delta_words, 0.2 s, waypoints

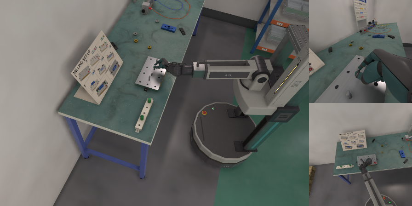R 101 1347 1222, -71 69 13, 16 -3 99, 0, tips 17 41 122, 17 61 122, 7 33 70, -8 28 64, -17 31 57. Base. Camera 1415, 6 83 55, 100 -7 0

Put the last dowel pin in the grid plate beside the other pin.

R down 6 tipaway 1t503521490i502480494m500500500r500500498l501500502 B500500500
